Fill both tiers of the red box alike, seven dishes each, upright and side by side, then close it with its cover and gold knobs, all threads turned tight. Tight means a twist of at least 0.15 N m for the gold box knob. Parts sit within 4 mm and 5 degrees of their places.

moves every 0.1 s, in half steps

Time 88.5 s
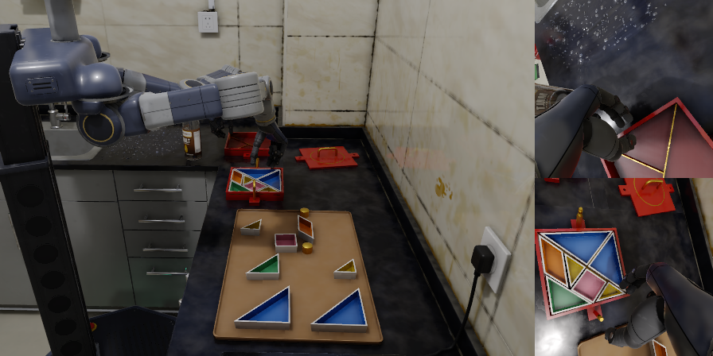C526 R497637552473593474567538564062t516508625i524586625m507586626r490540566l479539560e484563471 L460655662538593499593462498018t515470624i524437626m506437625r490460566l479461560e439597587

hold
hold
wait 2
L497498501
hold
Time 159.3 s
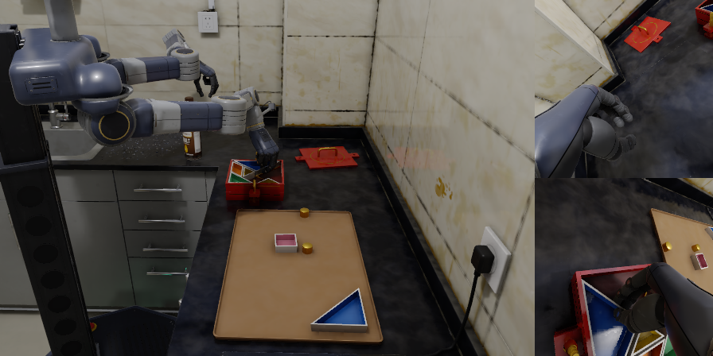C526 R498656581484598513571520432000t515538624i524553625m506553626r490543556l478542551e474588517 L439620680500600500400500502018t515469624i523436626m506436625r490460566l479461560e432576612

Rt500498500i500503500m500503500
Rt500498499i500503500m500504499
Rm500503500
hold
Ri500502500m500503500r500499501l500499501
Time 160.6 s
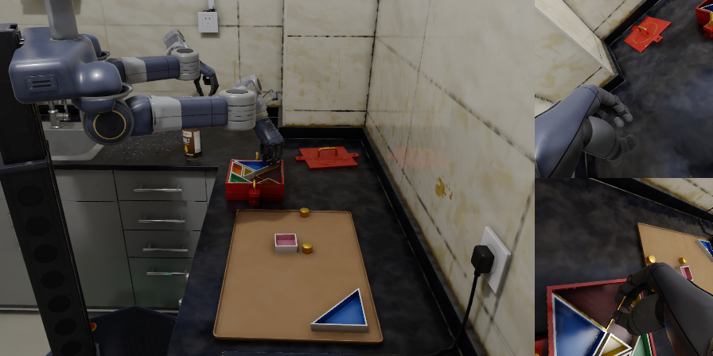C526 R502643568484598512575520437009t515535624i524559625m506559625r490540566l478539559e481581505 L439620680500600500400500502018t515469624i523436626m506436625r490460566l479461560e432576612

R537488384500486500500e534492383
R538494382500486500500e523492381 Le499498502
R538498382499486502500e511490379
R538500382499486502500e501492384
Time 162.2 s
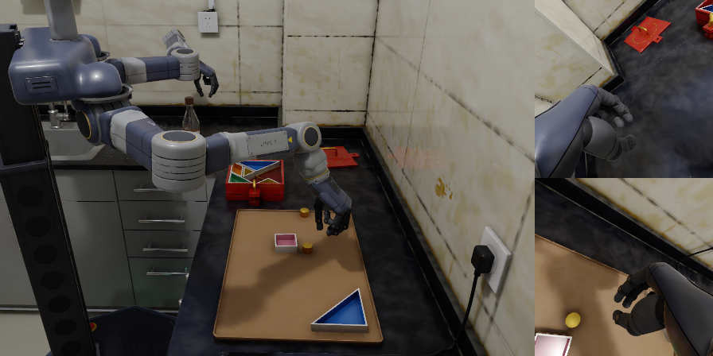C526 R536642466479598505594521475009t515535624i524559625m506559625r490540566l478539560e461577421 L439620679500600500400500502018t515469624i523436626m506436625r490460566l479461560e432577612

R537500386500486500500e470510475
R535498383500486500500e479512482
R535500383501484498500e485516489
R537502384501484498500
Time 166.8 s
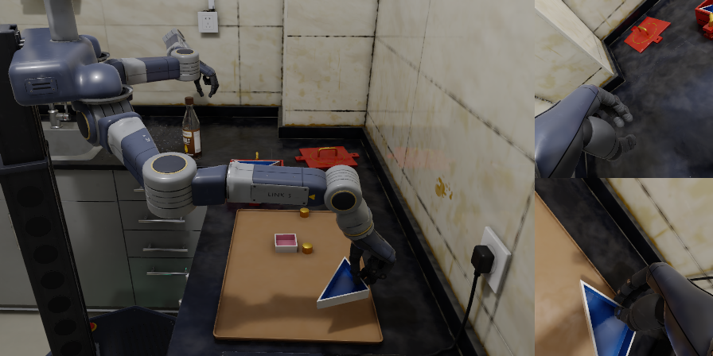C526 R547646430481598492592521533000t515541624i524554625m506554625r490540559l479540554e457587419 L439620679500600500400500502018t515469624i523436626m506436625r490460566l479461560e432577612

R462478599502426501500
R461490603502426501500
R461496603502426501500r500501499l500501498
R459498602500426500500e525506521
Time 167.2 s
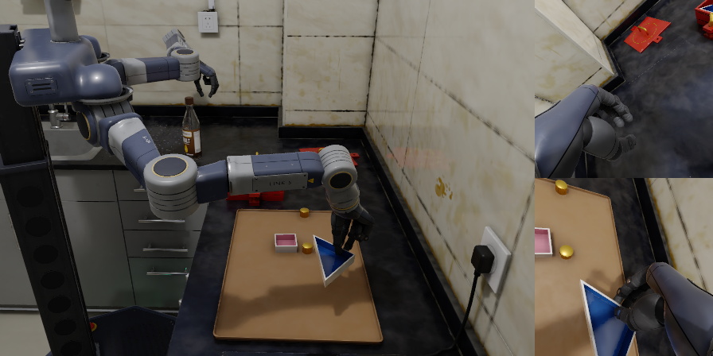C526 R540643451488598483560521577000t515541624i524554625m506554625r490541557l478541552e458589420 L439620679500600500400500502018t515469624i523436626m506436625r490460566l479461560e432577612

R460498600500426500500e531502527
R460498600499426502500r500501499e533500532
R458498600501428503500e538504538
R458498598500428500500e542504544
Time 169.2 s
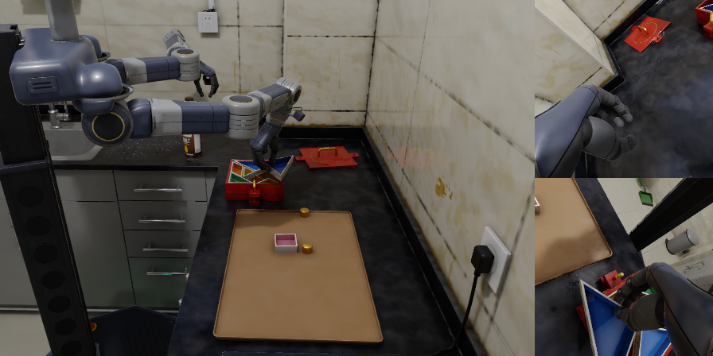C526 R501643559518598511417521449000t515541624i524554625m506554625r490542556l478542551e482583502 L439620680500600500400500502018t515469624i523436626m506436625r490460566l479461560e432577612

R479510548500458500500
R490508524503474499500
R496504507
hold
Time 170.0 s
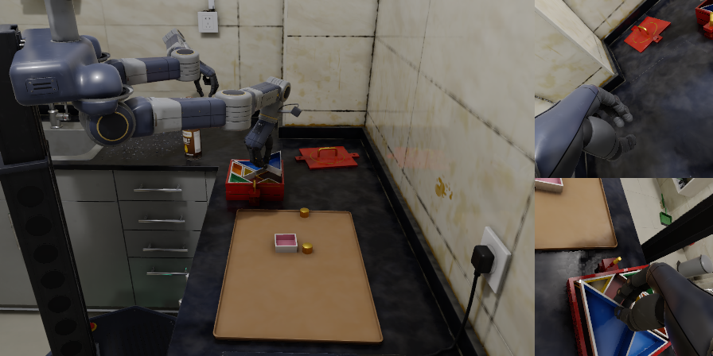C526 R498645567515598515429521432000t515541624i524554625m506554625r490542556l478542551e478583511 L439620680500600500400500502018t515469624i523436626m506436625r490460566l479461560e432577612

R498498493500500500500
hold
R499500496
hold
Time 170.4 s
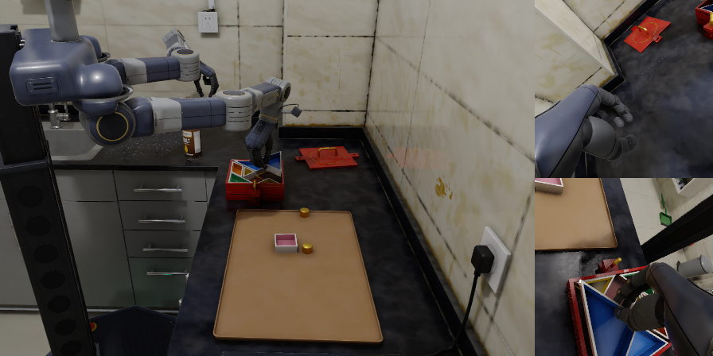C526 R498646566515598515429521432000t515541624i524554625m506554625r490543556l478542551e478583511 L439620680500600500400500502018t515469624i523436626m506436625r490460566l479461560e432577612

hold
R499504496503498499500
R499514496503498497500
R499522496
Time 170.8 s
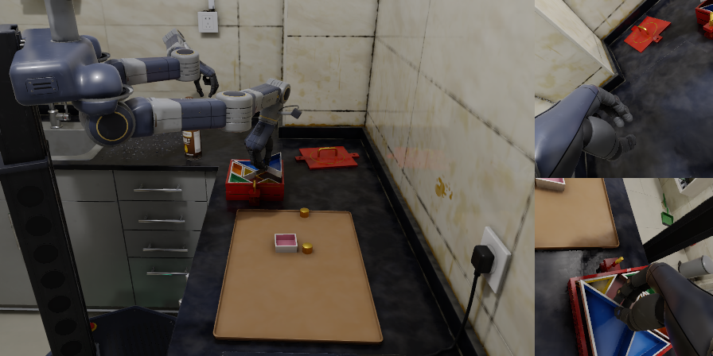C526 R498647566516598516430522432000t515541624i524554625m506554625r490543556l478542551e478584510 L439620680500600500400500502018t515469624i523436626m506436625r490460566l479461560e432577612

R499526497
R499528497
R501528496
R501522496
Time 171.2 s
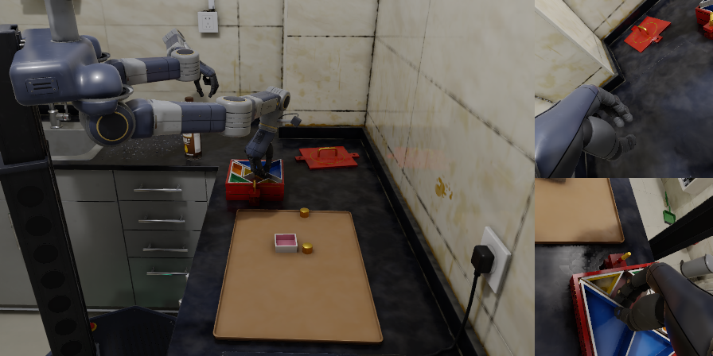C526 R499654566516597516430522432000t515541624i524554625m506554625r490543556l478542551e478587511 L439620680500600500400500502018t515469624i523436626m506436625r490460566l479461560e432577612

R499514497
R497508497
R497504497
R497502497
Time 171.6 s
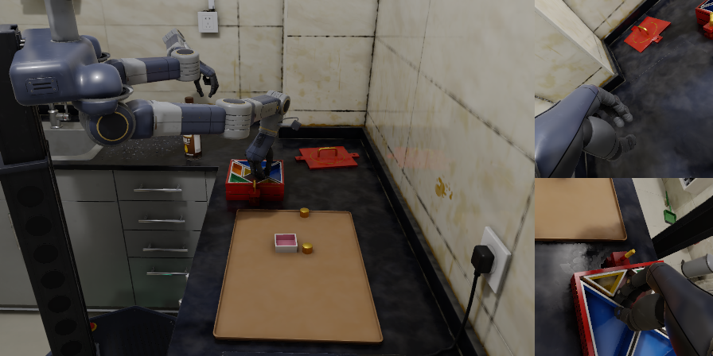C526 R499656566516597516430522432000t515541624i524553625m506554625r490543556l478542551e477589511 L439620680500600500400500502018t515469624i523436626m506436625r490460566l479461560e432577612

hold
hold
R499498497
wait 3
Rt501516494i498494498m499492496
R499500497t500507498i499497499m500497498
Rt500499500i500501500m500501500
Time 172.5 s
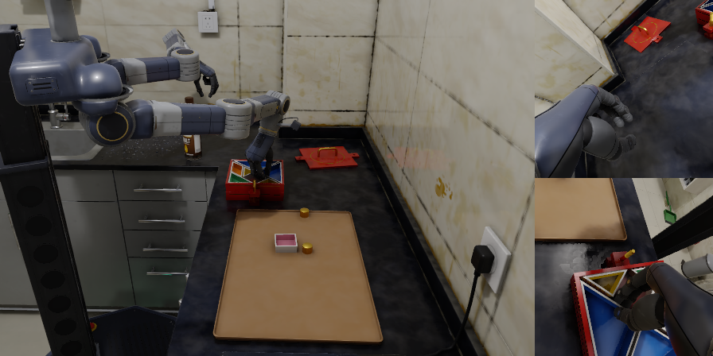C526 R499656566516597516430523432000t515540624i524554625m507554625r490543556l478542551e477589511 L439620680500600500400500502018t515469624i523436626m506436625r490460566l479461560e432577612

Rt500498500i501502500m500502500
Rt500497500i500503500m500503500
Rt500497499i500505500m500504500
Rt500490499i501511500m500512500r500498503l500499503
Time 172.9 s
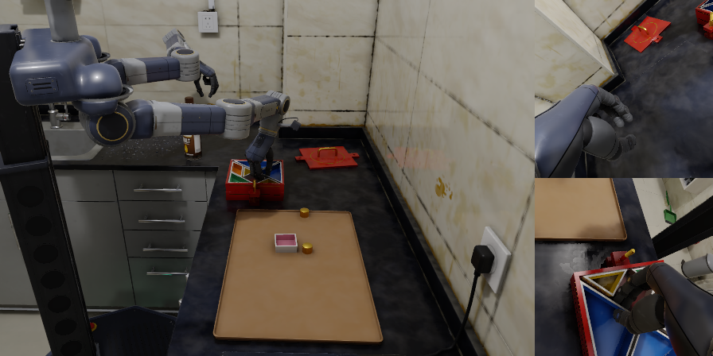C526 R499656566516597516430523432006t515536624i524558625m506557624r490543556l478542551e477589511 L439620680500600500400500502018t515469624i523436626m506436625r490460566l479461560e432577612

Rt500482500i500516500m500522500r500499503
R499500497t500476500i500522501m500524500r500498507l501498506
Rt500478501i499522501m500521501l501499503
Rt500486500r500500503l500500503
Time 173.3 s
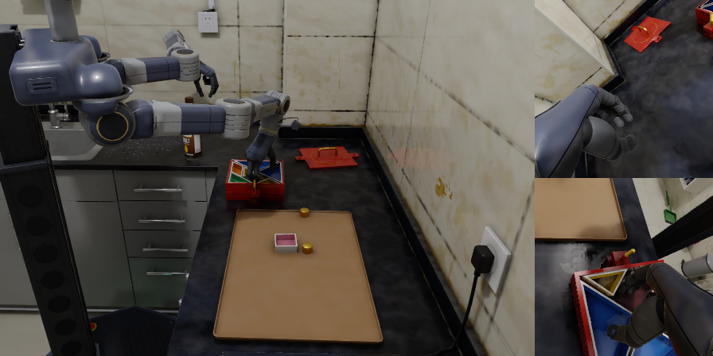C526 R499656567516597516430523432056t515510625i523579625m506583625r490541563l478540556e477589511 L439620680500600500400500502018t515469624i523436626m506436625r490460566l479461560e432577612

Ri500514500m500509501r500500502l500500502
Ri500511500r500500502
Ri500511499m500506500
Rm500505500r500500501l501500501
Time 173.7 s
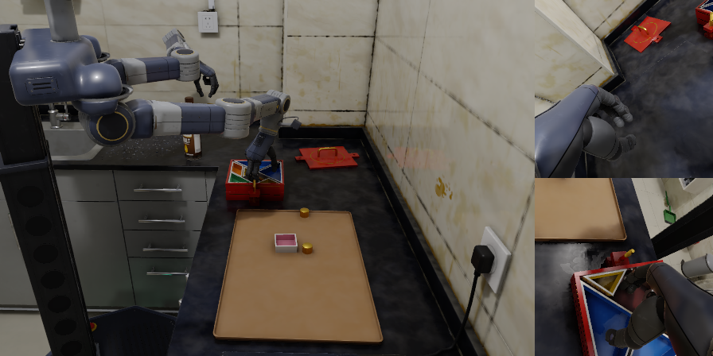C526 R499656567516597516430522432065t515507624i523586625m506588625r490541565l478540558e477588512 L439620680500600500400500502018t515469624i523436626m506436625r490460566l479461560e432577612

Ri501509499m500505500
hold
Rm500503501l500499501
R497504497i501506500
R497488497
R498468495i500504500
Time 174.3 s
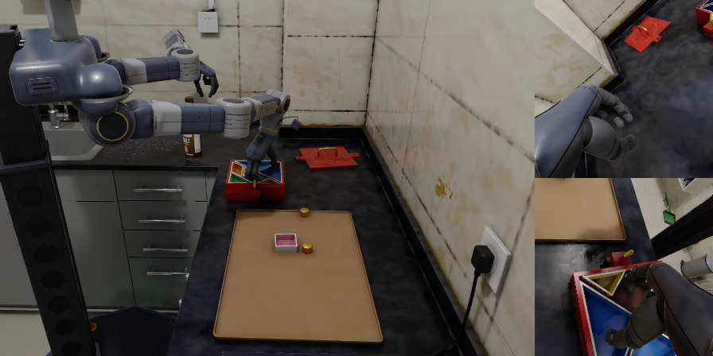C526 R499655567516598516430522432070t515506624i524593625m506590626r490541566l478539560e477588512 L439620680500600500400500502018t515469624i523436626m506436625r490460566l479461560e432577612

R500442487500518500500i500497501m500499500
R501426473499542504500i499494501m500497500
R507432449498558506500e526476441
R512452426496564505500i500497500
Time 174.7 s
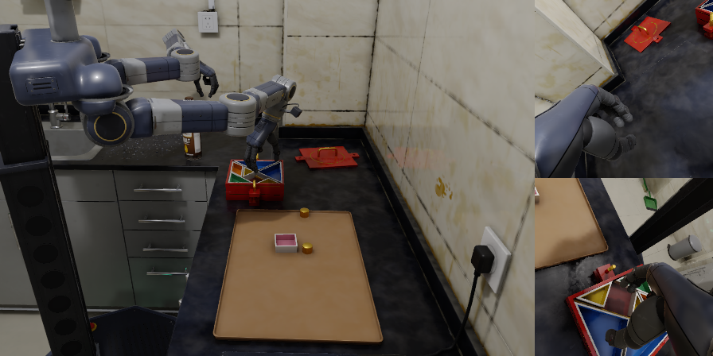C526 R499641561517598510414520453067t514506624i524589626m506589626r490541566l478539560e481583503 L439620680500600500400500502018t515469624i523436626m506436625r490460566l479461560e432577612

R515472412497568508500
R515486406499568508500
R516496404500568506500e510520385
R516498404500566506500e499518386
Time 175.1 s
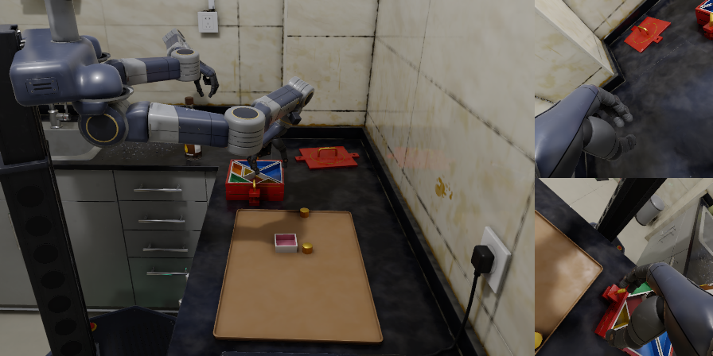C526 R503637541516599501401516501066t515506624i524588626m506588626r490541566l478539560e486586478 L439620680500600500400500502018t515469624i523436626m506436625r490460566l479461560e432577612

R516498404499566508500e487518388
R515500406502568507500e479520389
R516500404502568507500e468520390
R516500404504566508500e461520398
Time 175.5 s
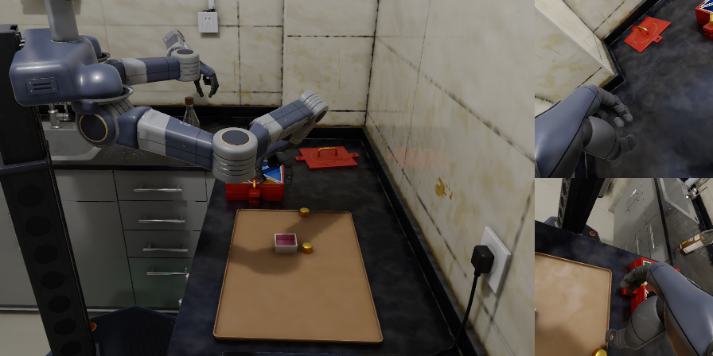C526 R507637520509599495414510550066t515506624i524588626m506588626r490541566l478539560e481590453 L439620680500600500400500502018t515469624i523436626m506436625r490460566l479461560e432577612

R516500404504566506500e453520404
R515504406505566504500e444522409
R515512406505566504500e437526417
R514524410505566504500e430530426
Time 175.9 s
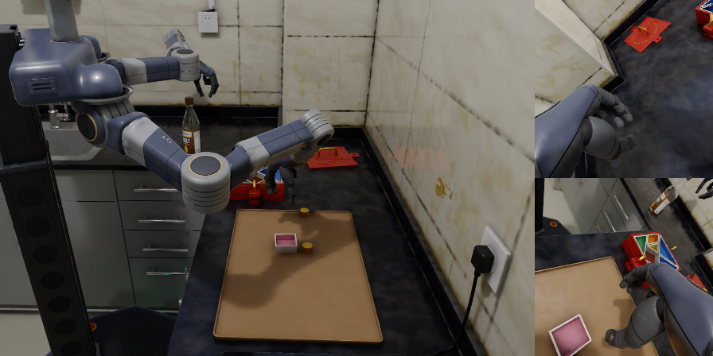C526 R510639499503600496449505586066t515506624i524588626m506588626r490541566l478539560e468595431 L439620679500600500400500502018t515469624i523436626m506436625r490460566l479461560e432577612

R513542424506564502500e430538440
R509558444506560502500e433546456
R503556467504548501500e448540474
R501542485503534499500
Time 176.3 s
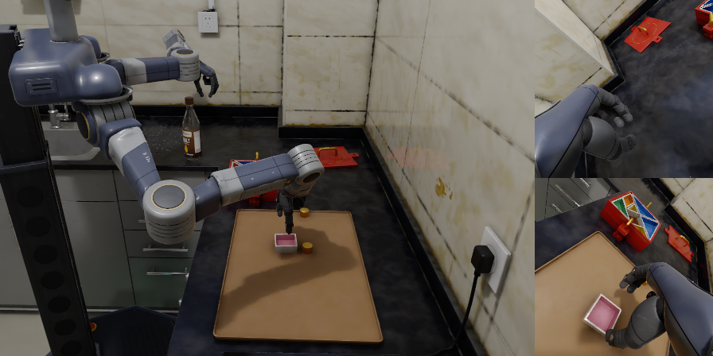C526 R512650486500600500491500600066t515506624i524588626m506588626r490541566l478539560e453604421 L439620679500600500400500502018t515469624i523436626m506436625r490460566l479461560e432577612

R499522496501518498500
R498506499
hold
hold
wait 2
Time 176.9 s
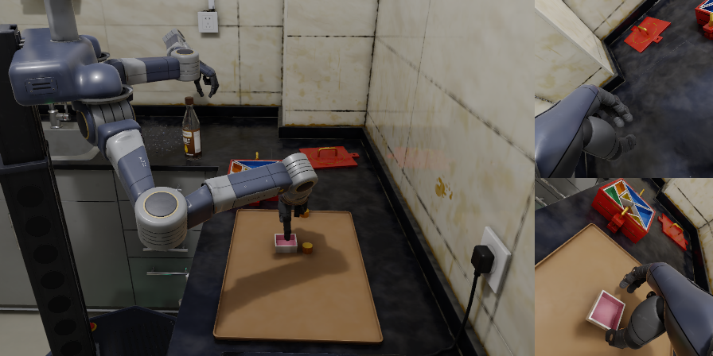C526 R512653486500600500499500600066t515506624i524588626m506588626r490541566l478539560e451606420 L439620679500600500400500502018t515469624i523436626m506436625r490460566l479461560e432577612

R497500501
hold
R497498501
R497498501
hold
R498500499
R498512499
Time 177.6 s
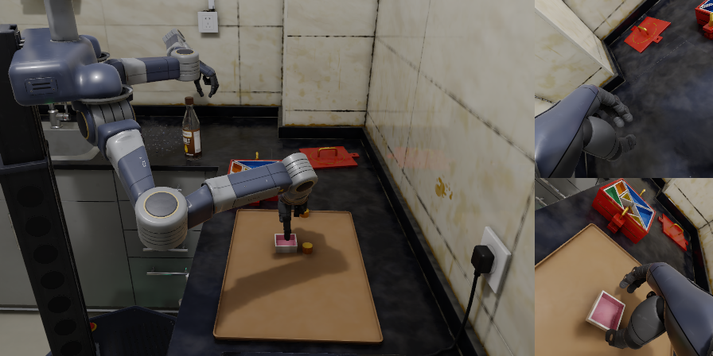C526 R512653486500600500499500600066t515506624i524588626m506588626r490541566l478539560e451606420 L439620679500600500400500502018t515469624i523436626m506436625r490460566l479461560e432577612

R497530501
R497538501
R500534500500500500500
R500526500
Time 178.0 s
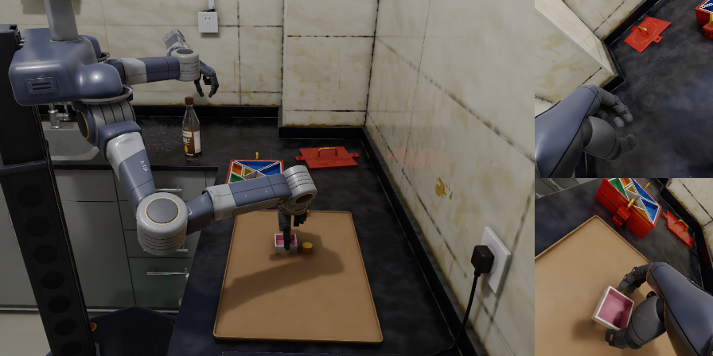C526 R512661487500600500499500600066t515506624i524588626m506588626r490541566l478539560e450610422 L439620679500600500400500502018t515469624i523436626m506436625r490460566l479461560e432577612

R497518501
R496510499
hold
R498500499
hold
Rt500502500i500498500m500497500
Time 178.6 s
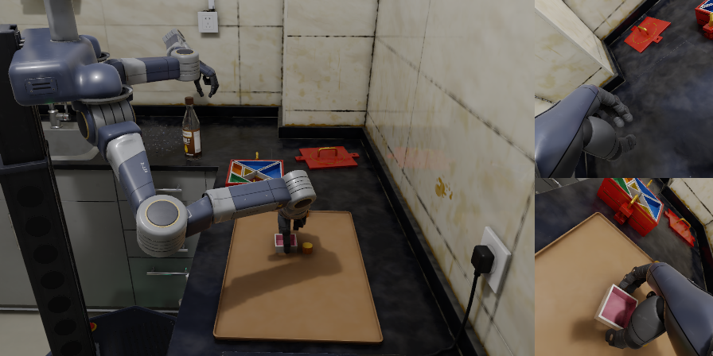C526 R512663487500600500499500600066t515506624i524588626m506588626r490541566l478539560e449612422 L439620679500600500400500502018t515469624i523436626m506436625r490460566l479461560e432577612

Rt500505500i500496500m500495500
Rm500495500
Rt500505500i500496500m500495500
Rt500504500i500496500m500494500
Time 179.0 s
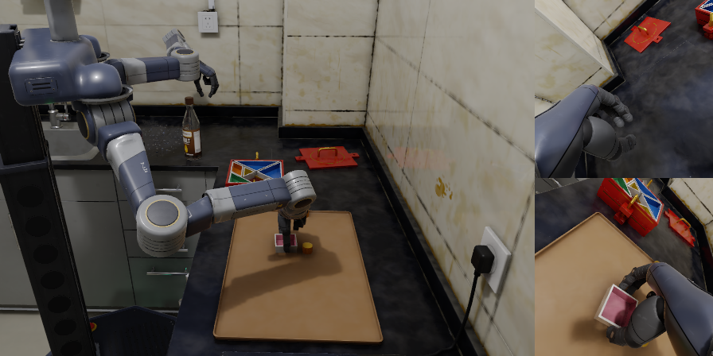C526 R512663487500600500499500600057t515511624i524584626m506583626r490541566l478539560e449612422 L439620679500600500400500502018t515469624i523436626m506436625r490460566l479461560e432577612

Rt500504500i500495500m500494500
Rt500499500i500495500m500500499
Ri500500499m500499499
Rt501506500i500499500m500497499l501501499
Rt501511499i499497499m500494499r500500497l501501498
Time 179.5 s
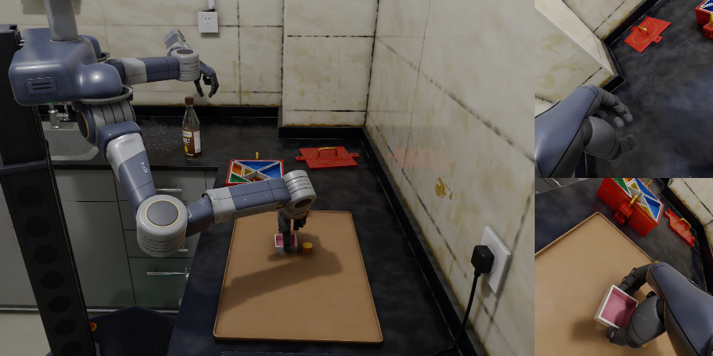C526 R512663487500600500499500600054t515511624i524580625m506580625r490541566l479539560e449612422 L439620679500600500400500502018t515469624i523436626m506436625r490460566l479461560e432577612

Rt501513499i499494500m500494499l501500497
R498498499m500493499r500500497l501500497
R498496499t500512499i500494500r500500497
R498480499m500493499l500500498e508486496
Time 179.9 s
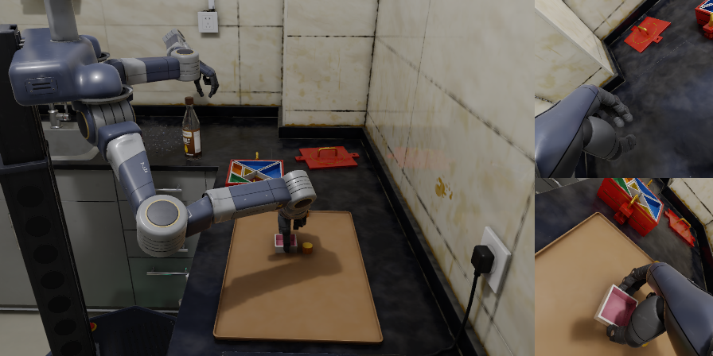C526 R512663487500600500499500600052t515512624i524580626m506579625r490541562l479539556e449611422 L439620679500600500400500502018t515469624i523436626m506436625r490460566l479461560e432577612

R499460502r500500497l500500498e511476493
R503436516500492500500e527468503
R509418537500482500500r500501497l500501498e549458517
R519430568500476500500e571456539
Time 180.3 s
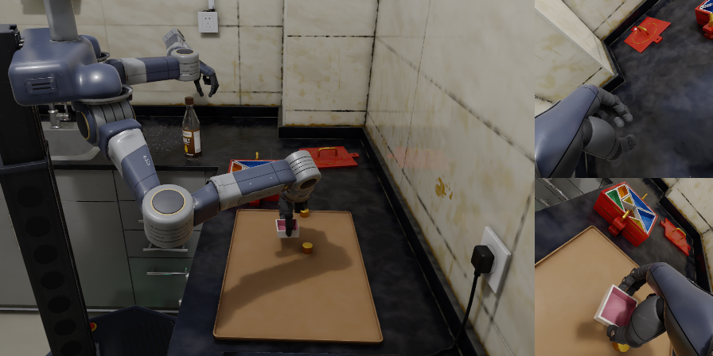C526 R513650490500600500492500600052t515512624i524579626m506579625r490541559l479540554e455604423 L439620679500600500400500502018t515469624i523436626m506436625r490460566l479461560e432577612

R527454596500474500500
R527474613500474500500r500501498l500501498
R519488618500472500500
R504494620500472500500e561484595
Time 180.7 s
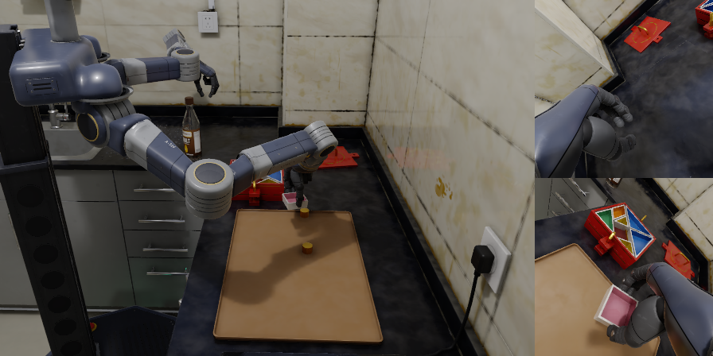C526 R519644513500600500472500596052t515512624i524579626m506579625r490542557l478541551e472599440 L439620679500600500400500502018t515469624i523436626m506436625r490460566l479461560e432577612

R487496618501472498500e551484593
R468498614501472498500e537494589
R451498608501474498500e529496582
R437498599501474498500e519498570
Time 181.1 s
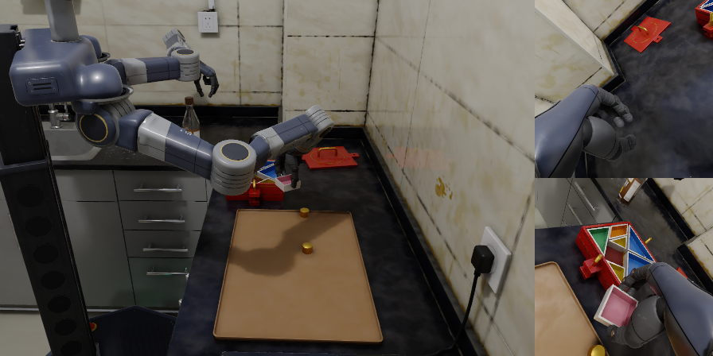C526 R514643539500600499453501588052t515512624i524579626m506579625r490542556l478541551e481597458 L439620680500600500400500502018t515469624i523436626m506436625r490460566l479461560e432577612

R425500591502472501500e514500566
R417502582502474501500e509504560
R418504574501476498500e505506554
R433508555501480498500e502506545
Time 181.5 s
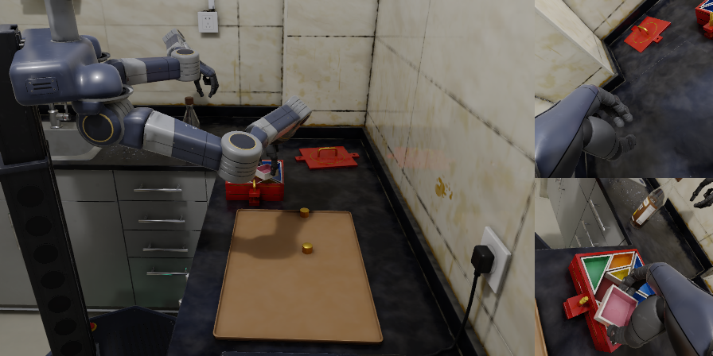C526 R497644558501600500436501577052t515512624i524579626m506579625r490542556l478541551e483597471 L439620680500600500400500502018t515469624i523436626m506436625r490460566l479461560e432577612

R455512533502486501500e500508532
R476508515502492501500
R490502503
hold
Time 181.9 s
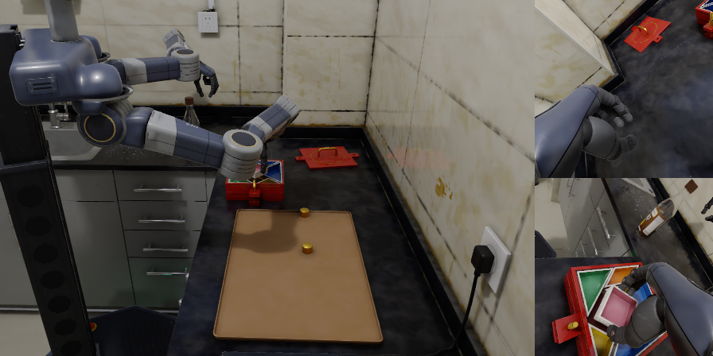C526 R491646563501600500431500572052t515512624i524579626m506579625r490542556l478541551e483598475 L439620680500600500400500502018t515469624i523436626m506436625r490460566l479461560e432577612

hold
hold
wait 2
R501498496
hold
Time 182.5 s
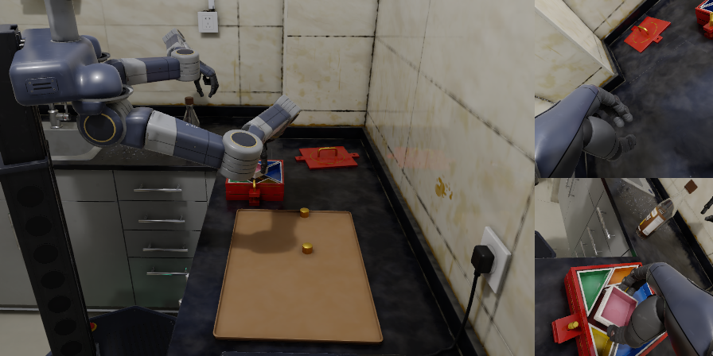C526 R491646563500600500431500572052t515512624i524579626m506579625r490542556l478541551e483598475 L439620680500600500400500502018t515469624i523436626m506436625r490460566l479461560e432577612

R499498497
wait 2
R496502499
R494508498499500502500
R495512496
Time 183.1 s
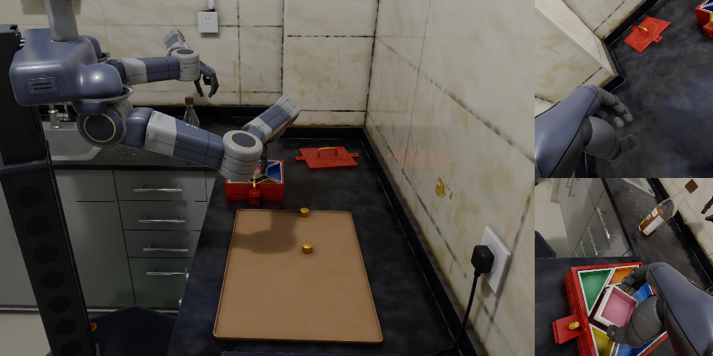C526 R490647563500600500431500572052t515512624i524579626m506579625r490542556l478541551e483599475 L439620680500600500400500502018t515469624i523436626m506436625r490460566l479461560e432577612

R499514497
R499516497
R498516499
R498512499
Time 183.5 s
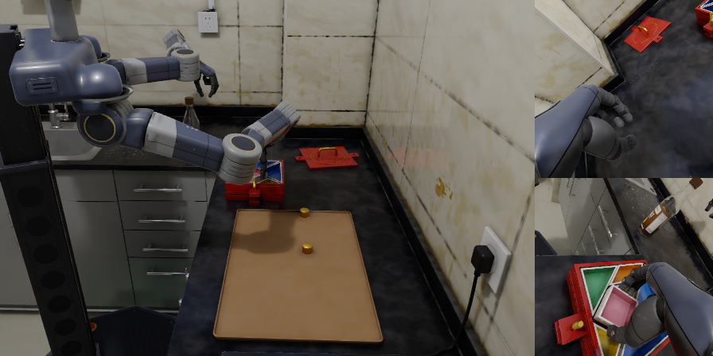C526 R490651563500600500431500572052t515512624i524579626m506579625r490542556l478541551e483601475 L439620680500600500400500502018t515469624i523436626m506436625r490460566l479461560e432577612

R499508497
R499506497
hold
hold
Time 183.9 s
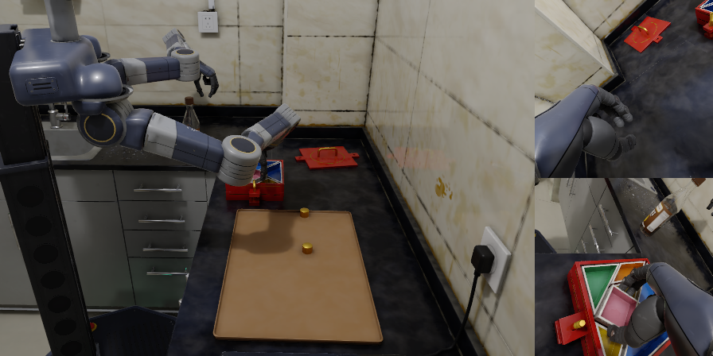C526 R490652563500600500431500572052t515512624i524579626m506579625r490542556l478541551e482602475 L439620680500600500400500502018t515469624i523436626m506436625r490460566l479461560e432577612

Rt501510499i500495499m500494499r500501499
Rt500504500i500498500m500498500r500501500
Rt500499500i500501500m500501500r500499500
Rt500498500i500502500m500502500r500499500
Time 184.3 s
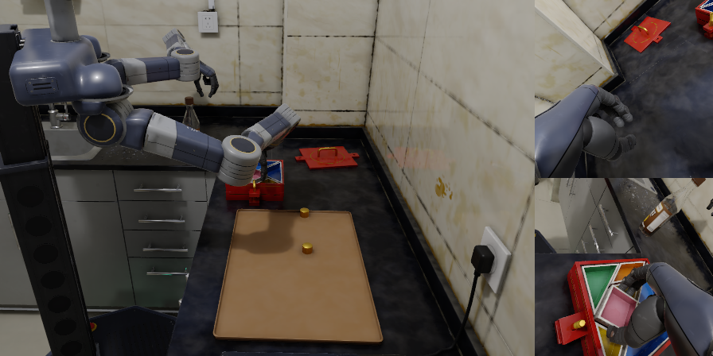C526 R490652563500600500431500572054t515511624i524580625m506580625r490542556l478541551e482602475 L439620680500600500400500502018t515469624i523436626m506436625r490460566l479461560e432577612

Rt500497500i500503500m500503500
Rt500497500i500504500m500504500
Ri500504500m500504500
Rt500499500m500503500r500500503l500499502
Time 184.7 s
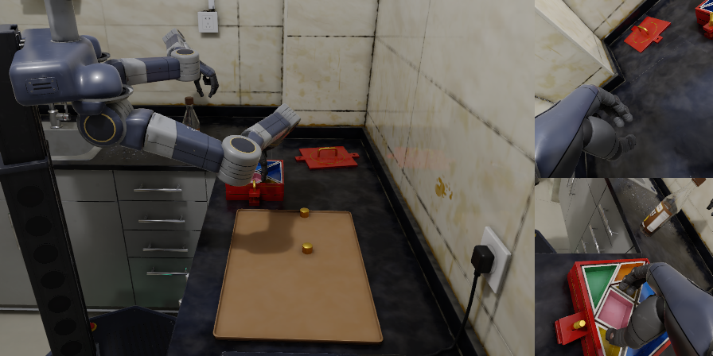C526 R490652563500600500431500572062t515508624i524585625m507584625r490542556l478541551e482602475 L439620680500600500400500502018t515469624i523436626m506436625r490460566l479461560e432577612

Rr500499503l501498505
R499492497r500499507l500499504
R499482497
R499474497r500500503l500500502
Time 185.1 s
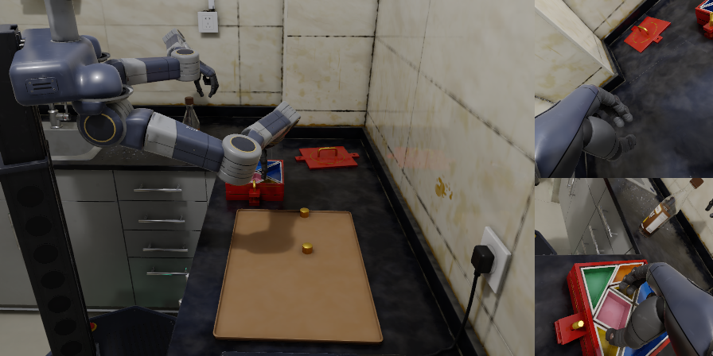C526 R490650563500600500431500572062t515508624i524585625m507585625r490540563l478540555e483601475 L439620680500600500400500502018t515469624i523436626m506436625r490460566l479461560e432577612

R498472499r500500502
R498476499r500500502e506480502
R496482499l501500502e505484504
R499490497r500500502
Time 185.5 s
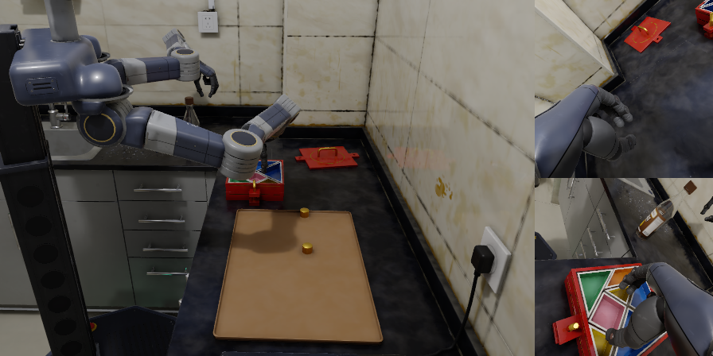C526 R490645563500600500431500572062t515507624i524585625m507585625r490540565l479539558e483598475 L439620680500600500400500502018t515469624i523436626m506436625r490460566l479461560e432577612

hold
Rl500500501
hold
R499498497
R499480497l500500501
R499456497
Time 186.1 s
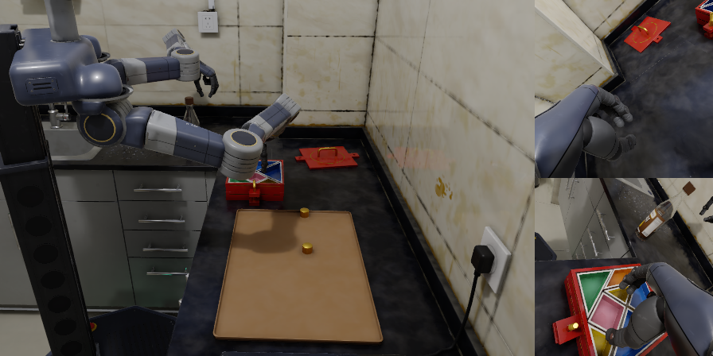C526 R490644563500600500431500572062t515508624i524585625m507585625r490540566l479539559e484597475 L439620680500600500400500502018t515469624i523436626m506436625r490460566l479461560e432577612

R497442497
R499442497
R499462497
hold
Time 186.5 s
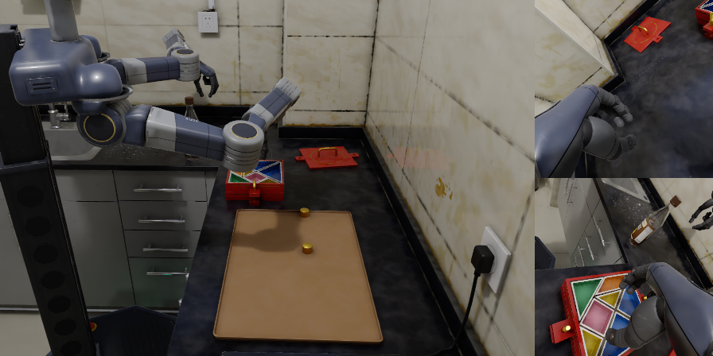C526 R490633562500600500431500572062t515508624i524585625m507585625r490540566l479539560e485593475 L439620680500600500400500502018t515469624i523436626m506436625r490460566l479461560e432577612

R498498499
hold
hold
B500500497
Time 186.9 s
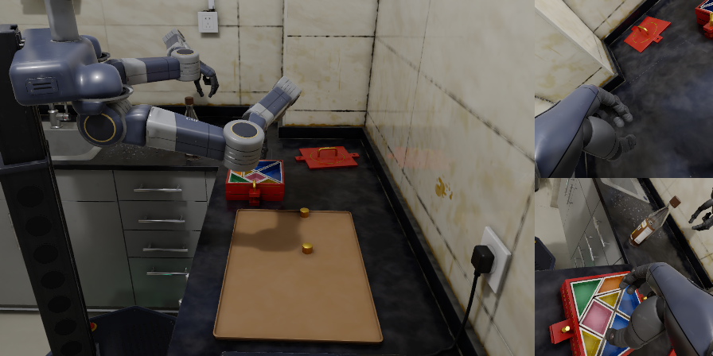C526 R490633563500600500431500572062t515508624i524585625m507585625r490540566l479539560e485592475 L439620680500600500400500502018t515469624i523436626m506436625r490460566l479461560e432577612

B500501491
B500502483
B500502475
B499502468
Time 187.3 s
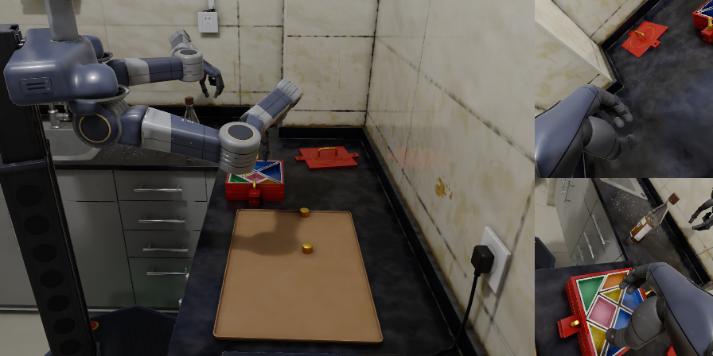C526 R492633558500600500434500575062t515508624i524585625m507585625r490540566l479539560e482592471 L447620677500600500400500507018t515469624i523436626m506436625r490460566l479461560e436577610

B499503461
B499504455
B500505448
B499505442
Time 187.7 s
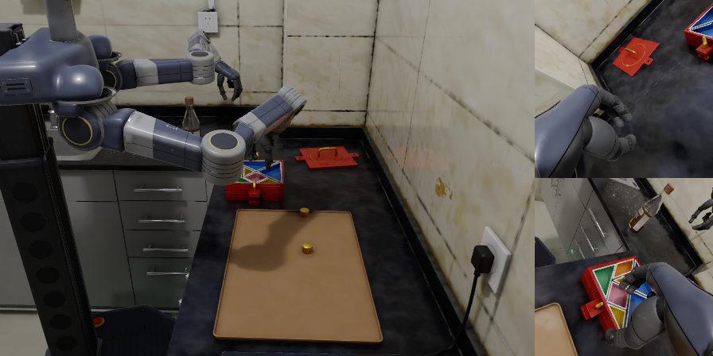C526 R495633542500600500445500584062t515508624i524585625m507585625r490540566l479539560e474592457 L466620666500600500402500521018t515469624i523436626m506436625r490460566l479461560e447577601

B499505437
B499505433
B500506428
B499507424
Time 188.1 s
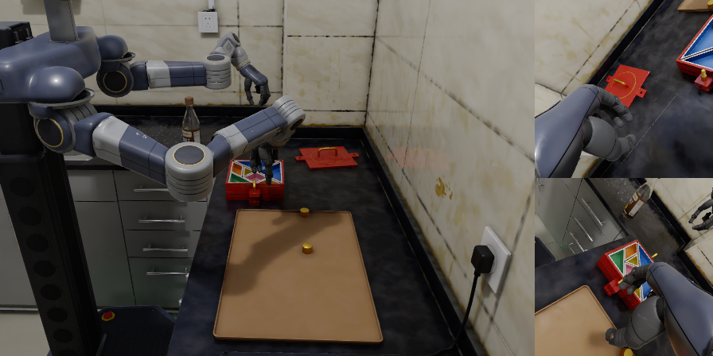C526 R497633518500600500463500593062t515508624i524585625m507585625r490540566l479539560e458592440 L494620646500600500408500540018t515469624i523436626m506436625r490460566l479461560e462577586

B499507422
B499506420
B499507418
B499507417
